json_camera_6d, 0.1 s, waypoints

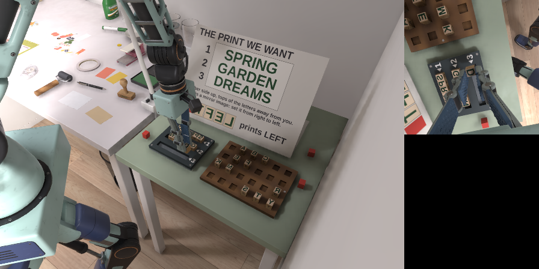R -51 21 819, 10 74 66, -55 59 -58, 17. Base. Camera 673, -1 -70 -71
{"arm": {"position": [-0.051, 0.021, 0.819], "rotation": [0.827, 0.307, -0.471, -0.553, 0.594, -0.584], "gripper": 0.017}, "base": [0.000, 0.000, 0.000]}

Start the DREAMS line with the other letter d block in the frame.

{"arm": {"position": [-0.056, 0.022, 0.821], "rotation": [0.828, 0.311, -0.466, -0.553, 0.589, -0.590], "gripper": 0.000}, "base": [0.000, 0.000, -0.001]}
